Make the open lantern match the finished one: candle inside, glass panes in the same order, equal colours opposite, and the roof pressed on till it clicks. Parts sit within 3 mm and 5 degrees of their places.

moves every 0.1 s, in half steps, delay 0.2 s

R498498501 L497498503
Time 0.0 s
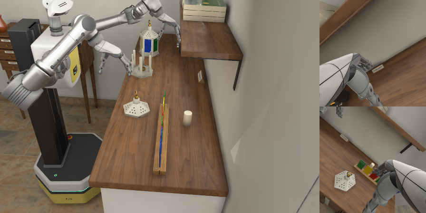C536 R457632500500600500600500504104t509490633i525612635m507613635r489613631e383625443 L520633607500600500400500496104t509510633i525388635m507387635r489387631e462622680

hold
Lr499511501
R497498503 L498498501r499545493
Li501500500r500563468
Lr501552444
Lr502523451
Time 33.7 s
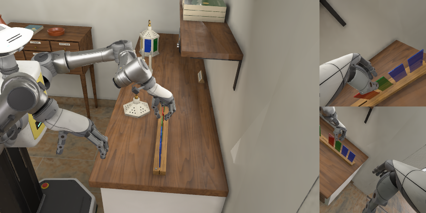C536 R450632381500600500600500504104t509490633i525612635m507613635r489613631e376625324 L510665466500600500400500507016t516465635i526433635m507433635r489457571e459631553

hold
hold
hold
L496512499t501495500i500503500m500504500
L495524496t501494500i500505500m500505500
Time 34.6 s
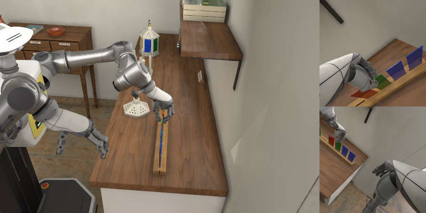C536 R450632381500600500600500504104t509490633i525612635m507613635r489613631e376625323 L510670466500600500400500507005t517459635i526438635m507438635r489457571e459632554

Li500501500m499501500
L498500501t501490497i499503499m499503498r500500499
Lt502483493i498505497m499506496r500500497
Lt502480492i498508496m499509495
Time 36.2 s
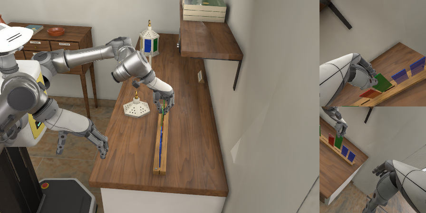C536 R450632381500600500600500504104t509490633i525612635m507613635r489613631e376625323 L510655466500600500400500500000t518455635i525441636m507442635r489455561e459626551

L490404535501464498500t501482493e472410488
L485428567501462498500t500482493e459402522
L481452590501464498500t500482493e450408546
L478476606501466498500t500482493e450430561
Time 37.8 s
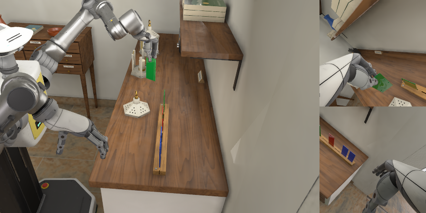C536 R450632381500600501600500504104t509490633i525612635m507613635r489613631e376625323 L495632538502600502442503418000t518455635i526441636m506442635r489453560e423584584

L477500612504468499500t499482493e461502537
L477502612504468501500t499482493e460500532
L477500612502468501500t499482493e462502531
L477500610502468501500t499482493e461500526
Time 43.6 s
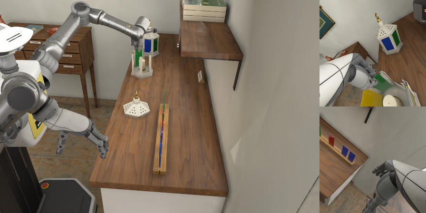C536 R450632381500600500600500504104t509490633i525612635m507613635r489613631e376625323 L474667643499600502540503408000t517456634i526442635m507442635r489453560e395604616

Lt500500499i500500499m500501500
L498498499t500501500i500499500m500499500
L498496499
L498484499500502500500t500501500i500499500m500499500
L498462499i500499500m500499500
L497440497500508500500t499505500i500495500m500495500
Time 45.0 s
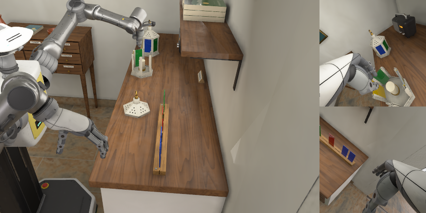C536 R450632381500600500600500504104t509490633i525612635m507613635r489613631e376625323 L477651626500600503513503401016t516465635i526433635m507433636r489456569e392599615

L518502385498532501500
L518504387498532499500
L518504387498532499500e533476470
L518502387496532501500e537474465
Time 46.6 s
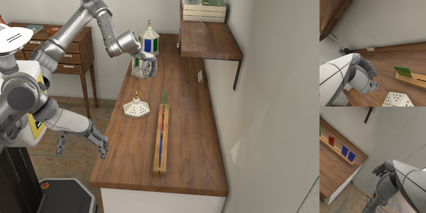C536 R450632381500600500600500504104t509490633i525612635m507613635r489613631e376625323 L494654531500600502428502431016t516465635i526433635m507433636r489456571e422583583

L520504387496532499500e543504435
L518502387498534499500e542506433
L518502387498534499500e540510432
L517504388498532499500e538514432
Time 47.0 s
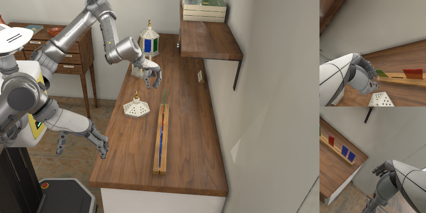C536 R450632381500600500600500504104t509490633i525612635m507613635r489613631e376625323 L499655507500600501414501449016t516465635i526433635m507433636r489456571e431582570

L520502387496532499500e537516429
L519504389496532499500e535520429
L517504388498532499500e533522428
L518502387498532499500e531526426
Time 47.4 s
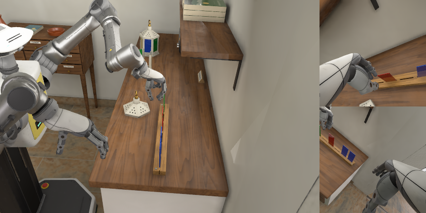C536 R450632381500600500600500504104t509490633i525612635m507613635r489613631e376625323 L503656484500600501404500471016t516465635i526433635m507433636r489456571e439584555

L518502385498534499500e528528423
L516512399496530499500e526532430
L513526416496524499500
L510536444496516499500
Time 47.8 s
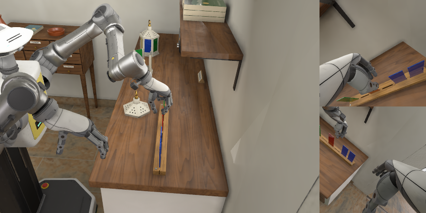C536 R450632381500600500600500504104t509490633i525612635m507613635r489613631e376625324 L507656460499600501400499494016t516465635i526433635m507433636r489456571e445588539

L506538473499510498500
L502530494
hold
L496502501
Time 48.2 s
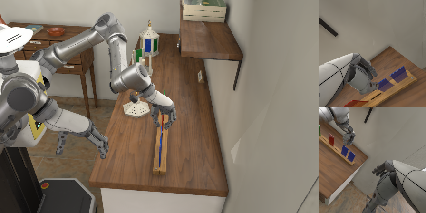C536 R450632381500600500600500504104t509490633i525612635m507613635r489613631e376625324 L510663447499600501400499507016t516465635i526433635m507433636r489456571e449595531

hold
hold
hold
hold
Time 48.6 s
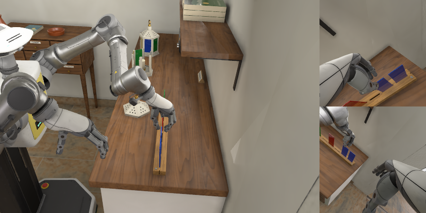C536 R450632381500600500600500504104t509490633i525612635m507613635r489613631e376625324 L509665446500600501400500508016t516465635i526433635m507433636r489456571e450596531

hold
hold
L498498506
hold
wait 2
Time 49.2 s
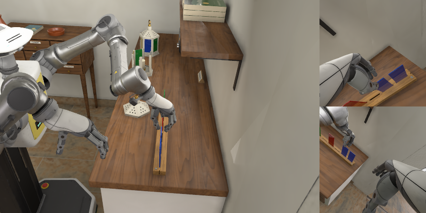C536 R450632381500600500600500504104t509490633i525612635m507613635r489613631e376625324 L510665447500600500400500508016t516465635i526433635m507433636r489456571e450596531

L495510503498500501500t500497500i500501500m500503500
L493524502t501494500i500505500m500506500
L495528505
L497522503t501494500i500505500m500506500
L498512501t501495500i500505500m500506500
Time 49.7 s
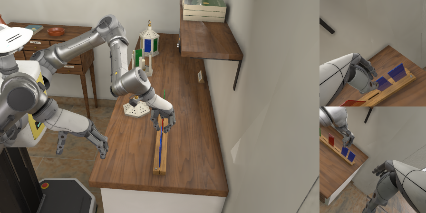C536 R450632381500600500600500504104t509490633i525612635m507613635r489613631e376625324 L509668447499600499400499508011t516463635i526435635m507436636r489456571e450597532

Lt501495500i500505500m500506500
Lt500500499i500506500m499501499
L497500503t501492498i499502499m499504498r500500499
Lt502485494i498504497m499506496r500500497
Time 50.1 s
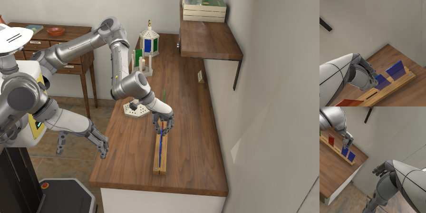C536 R450632381500600500600500504104t509490633i525612635m507613635r489613631e376625324 L509671447499600499400499508000t517458635i526441636m507442637r489456571e451599532

Lt502479492i498505496m499509495
Lt502482493i498507497r500500497
Lt501483493r500500497
Lt501484494r500500497
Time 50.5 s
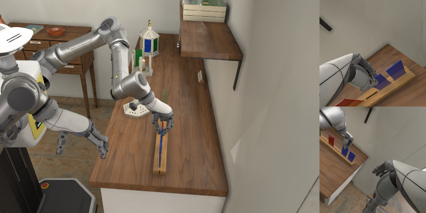C536 R450632381500600500600500504104t509490633i525612635m507613635r489613631e376625324 L509671447499600499400499508000t517456634i525441635m507442636r489456569e451599532

Lt501483494r500500497
L498494501t501483494r500499497
L498476501t501483494r500499497e493486494
L498452501t501483493r500499497e487474494
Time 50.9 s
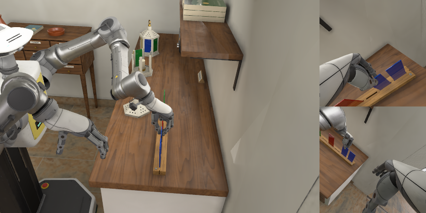C536 R450632381500600500600500504104t509490633i525612635m507613635r489613631e376625324 L509671447499600499400499508000t517456634i525442635m506442635r489456565e451599532

L497420503501496498500t501483494e479464492
L497398503501490498500t500483494r500499498e474458489
L497384503501486498500t500484494e471456484
L496386507500484500500t500484493m500508496r500499499e470456481
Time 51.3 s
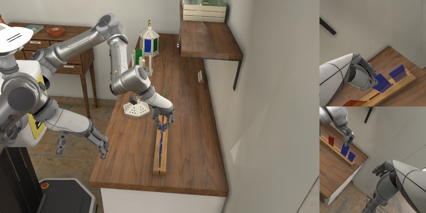C536 R450632381500600500600500504104t509490633i525612635m507613635r489613631e376625323 L509662447500600500400500507000t517456634i525441635m506443635r489455562e449594532

L492396527500482500500t500484493e468458495
L487408552501480498500t500484493e468458518
L481438582501480498500t500484494e472464546
L477466602501482498500t499484494e474472570
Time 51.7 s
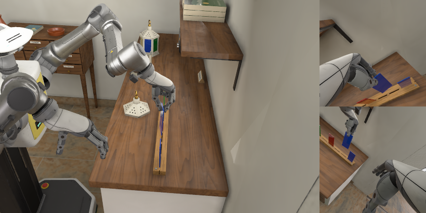C536 R450632381500600500600500504104t509490633i525612635m507613635r489613631e376625324 L509639449500600499400500496000t517456634i525441635m507443635r489454560e442584530

L476488614502482501500t499484494e477482581
L476498614502482501500t499484494i499508497e477488583
L476504614502484501500t499484494e475492582
L474504613502484501500t499484494e470496583
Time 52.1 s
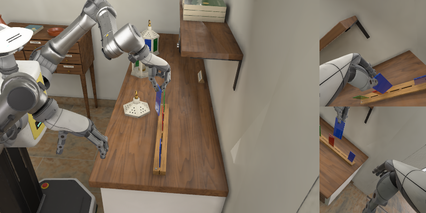C536 R450632381500600501600500504104t509490633i525612635m507613635r489613631e376625324 L505631468502600499402502482000t517456634i525441635m507443635r489454560e435577545

L474502613502484501500t499484494e467500580
L476502614502484501500t499484494e465504579
L476504614502484501500t499484494e464506577
L475502616500482500500t499484494e460508576
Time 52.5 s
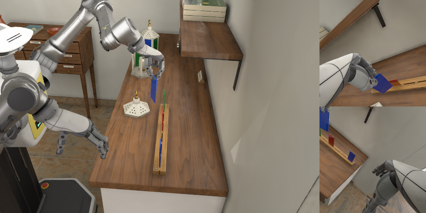C536 R450632381500600501600500504104t509490633i525612635m507613635r489613631e376625323 L500631491503600500404502471000t517456634i526441635m507443635r489454560e428576563

L475502616502482501500t499484494
L474502613502484501500t498484494
L474504613502484499500t498484494
L475504616502484499500t498484494e452520567
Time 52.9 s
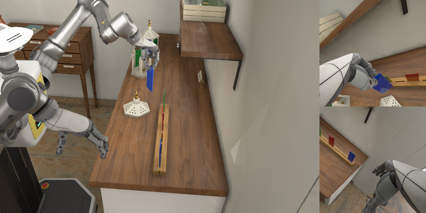C536 R450632381500600501600500504104t509490633i525612635m507613635r489613631e376625323 L495632515503600500409503459000t517456634i526441635m507443635r489454560e419577580

L476504614502484501500t498484494e449522562
L476502614502484501500t498484494m499508497e450526561
L476502614502484501500t498484494e450532559
L476502614502482501500t498484494e449532554
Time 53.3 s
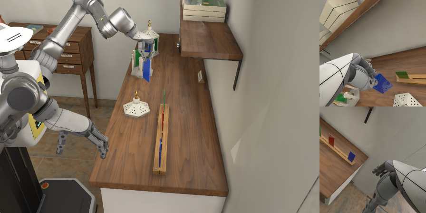C536 R450632381500600501600500504104t509490633i525612635m507613635r489613631e376625323 L490632538504600501414504449000t517456634i526441635m507443635r489454560e408582595

L475502611502482501500t498484494e448534552
L475502611502484499500t498484494e449536548
L475502611502484499500t498484494i498508497e448538545
L475502611502484501500t498484494e451538540
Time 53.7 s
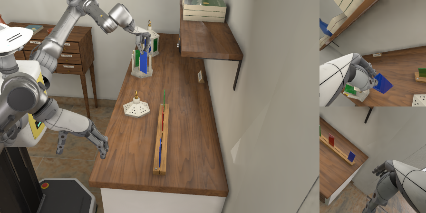C536 R450632381500600501600500504104t509490633i525612635m507613635r489613631e376625323 L485633561504600502421504439000t517456634i526441635m506443636r489454560e397589607

L477500612502484501500t497484494e453538534
L477500612502482499500t497484494e454538531
L477502612502482499500t497484494e457538527
L475502609502484499500t497484494m500507496e460534524
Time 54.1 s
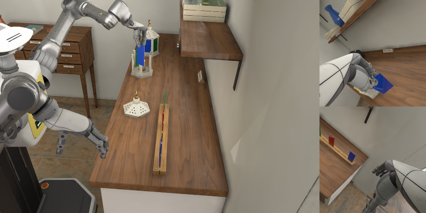C536 R450632381500600501600500504104t509490633i525612635m507613635r489613631e376625323 L480634585504600503428505431000t517456634i525441635m506443636r489454560e385597616

L476502606502484499500t497484494
L478500598502486499500t497484494
L484500572502490501500t497484494
L489500545502492501500t497484494
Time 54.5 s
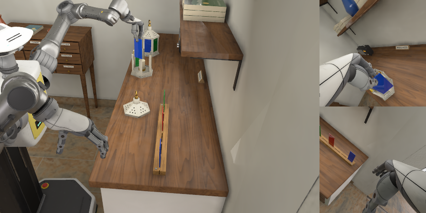C536 R450632381500600500600500504104t509490633i525612635m507613635r489613631e376625323 L475634608504600504437506422000t517457634i525441635m507443636r489454560e376605621

L495498519t496484494
L496498505t496484494
Lt496484494
Lt496484494
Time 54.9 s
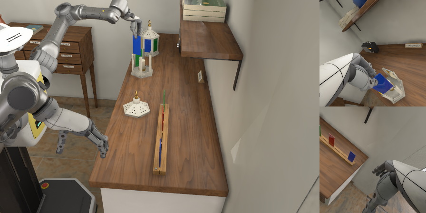C536 R450632381500600500600500504104t509490633i525612635m507613635r489613631e376625323 L473635619504600505442506419000t517457634i525441635m507443635r489454560e373608623

Lt496484494
Lt496484494
Lt496484494
Lt496484494
L499498498t496484494
L499498496t496484494
Lt495484494
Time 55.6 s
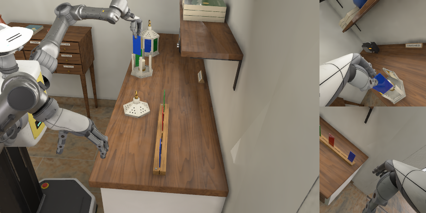C536 R450632381500600500600500504104t509490633i525612635m507613635r489613631e376625323 L473635619504600505442506419000t517457634i525441635m507443635r489454560e373608623

Lt495484494
Lt495484494
Lt495484494
L496500501498504499500t495484494
L491504502499512498500t495484494
L491508502501514498500t495484494
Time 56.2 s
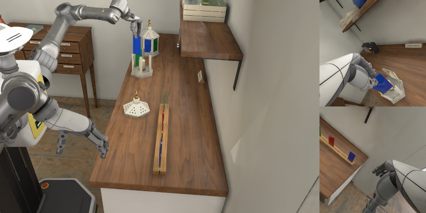C536 R450632381500600500600500504104t509490633i525612635m507613635r489613631e376625323 L473635618504600505442506419000t517457634i525441635m507443635r489454560e373608622

L493512502t495484494
L498514501t495484494
L498516499t494484494
L498510499t494484494
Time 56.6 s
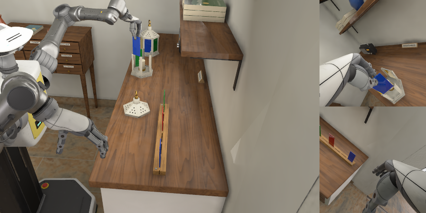C536 R450632381500600500600500504104t509490633i525612635m507613635r489613631e376625323 L472636619505600505436507423000t517457634i525441635m507443635r489454560e370610624

Lt494484494
Lt494484494
Lt494484494
Lt494484494
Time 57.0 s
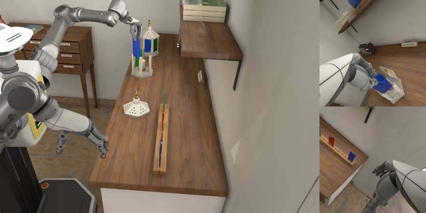C536 R450632381500600500600500504104t509490633i525612635m507613635r489613631e376625323 L472639619505600505436507423000t517457634i525442635m507443635r489454560e370611624

L498508499t494484494
L498524499t494484494
L498544501t494484494
L498562501t494484494
L498574501t494484494
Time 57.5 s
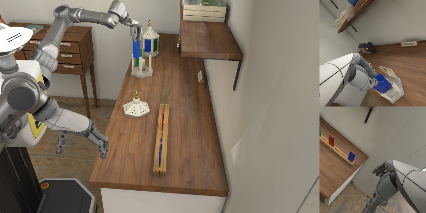C536 R450632381500600500600500504104t509490633i525612635m507613635r489613631e376625323 L472642619505600505436507423000t517457634i525442635m507443635r489454560e369611624

L496578499t494484494
L496572499t494484494
L496560501t494484494
L498544501t494484494
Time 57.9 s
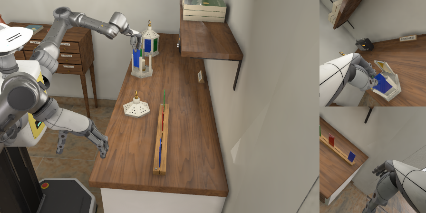C536 R450632381500600500600500504104t509490633i525612635m507613635r489613631e376625323 L472658619504600505436507423000t517457634i525442635m507443635r489454560e368614625

L498532499t494484494
L498518499t494484494
Lt494484494
Lt494484494m500506497
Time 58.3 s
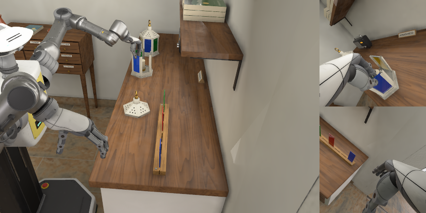C536 R450632381500600500600500504104t509490633i525612635m507613635r489613631e376625323 L472667619505600505436507423000t517457634i525442635m507443635r489454560e367615625

Lt494484494
Lt494484494
Lt497492497i499504498m499503498
Lt500501500i500501500m499500500
L498500501i500499500
L498498501m500499500
L498486501t500501500i500499500
L498464499i500499500m500498500
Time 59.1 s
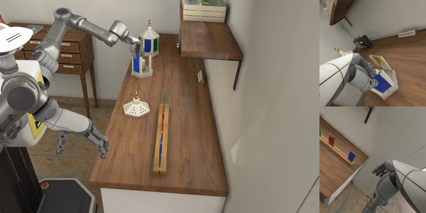C536 R450632381500600500600500504104t509490633i525612635m507613635r489613631e376625323 L472667619505600505436507423001t517458634i525440635m507442636r489454560e367616625

L499442498500504500500t499504500i500495500m500495500r500500501
L498426491500508500500t499507500i500493500m500492500r500502505
L501432473498512499500t499505500i500495500r500503507
L507458446500512500500r500502507
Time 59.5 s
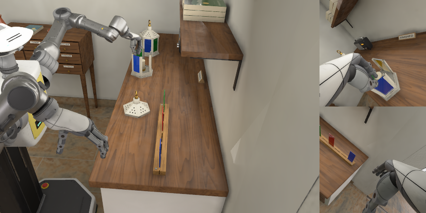C536 R450632381500600500600500504104t509490633i525612635m507613635r489613631e376625323 L472659619505600505435507424007t517461634i525437635m507439635r489454561e367615625

L513482418500514500500r500501506
L516496401499514502500e544466485
L516500392499514502500e549460481
L517500390499514502500r500500501e554460478
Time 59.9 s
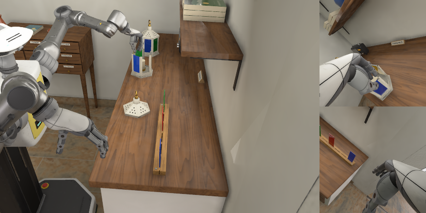C536 R450632381500600500600500504104t509490633i525612635m507613635r489613631e376625323 L474652606505600504428507431015t516465634i525434635m507434635r489457570e370612624

L517504390498516501500e557462475
L517502390498516501500
L517500390498516499500
L517502388498516499500
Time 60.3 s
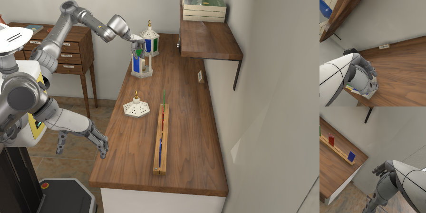C536 R450632381500600500600500504104t509490633i525612635m507613635r489613631e376625323 L479652583505600503421506439015t516465634i525434635m507434635r489457571e381604620

L517502390498516501500e567460455
L517502390498514501500e569458449
L517500390498514501500e568462444
L517500390498516499500e566466442
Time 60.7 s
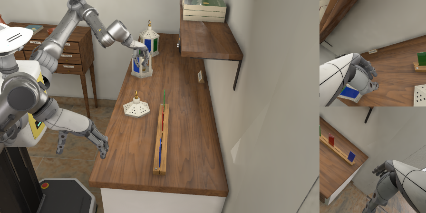C536 R450632381500600500600500504104t509490633i525612635m507613635r489613631e376625323 L483653560504600502415505448015t516465634i525434635m507434635r489457571e395596612

L516502392498516499500e566470438
L518500393498516499500e567474434
L518502393498516501500e565478431
L516502392498516501500e563482426
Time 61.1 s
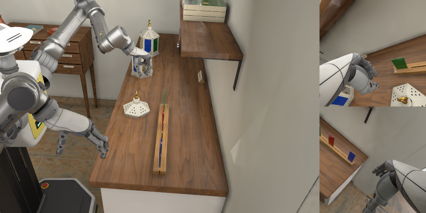C536 R450632381500600500600500504104t509490633i525612635m507613635r489613631e376625323 L487654536504600502410504457015t516465634i525434635m507434635r489457571e409588600

L516502392498514499500e559484423
L516502392500514500500e556488420
L516502392500516500500e552492419
L516502392498516499500e550498421
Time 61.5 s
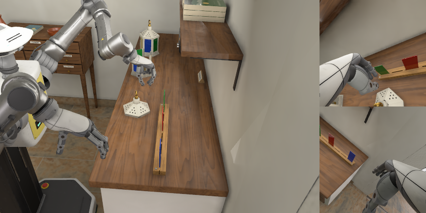C536 R450632381500600500600500503104t509490633i525612635m507613635r489613631e376625323 L491654513503600501406503467015t516465634i525434635m507434635r489457571e422584584

L518500393498516499500e546500419
L517500395498516499500e542504418
L516500392498516499500e539506415
L516502392498514499500e537510415
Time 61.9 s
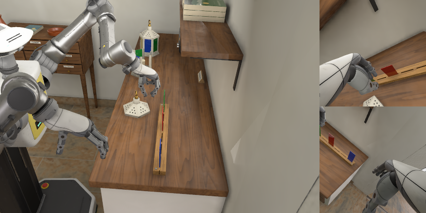C536 R450632381500600500600500504104t509490633i525612635m507613635r489613631e376625323 L496655490502600501402502478015t516465634i525434635m507434635r489457571e433582567

L517500395498514499500e533514414
L517500395498516499500e529518413
L518500393498516499500e527520412
L518500393498516499500e524524409
